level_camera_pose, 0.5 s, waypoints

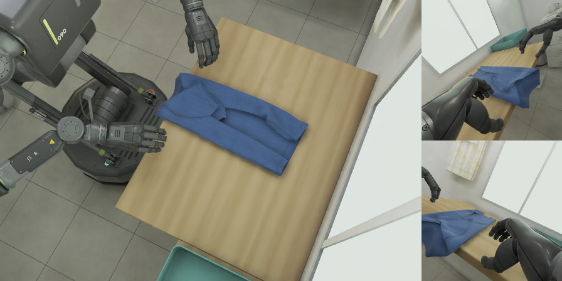R -192 1031 404, 58 80 16, 81 -54 -22, 48, tips 15 16 124, 21 78 125, 4 79 126, -13 79 122, -28 81 109. L -73 1023 653, -5 94 -35, -45 29 84, 60, tips 15 -9 124, 21 -86 125, 4 -83 125, -12 -84 122, -28 -85 109. Base. Camera 1074, -3 94 35, 100 3 0
R452758351558580516581446478048t500500500i500500500m500500500r500500500l500500500 L482756413495594465455529584060t500500500i500500500m500500500r500500500l500500500 B500500500

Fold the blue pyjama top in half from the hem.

R450762356567573510573437474048 L479761417514583446439550562043t500492500i500509499m500505500r500505500l500504500
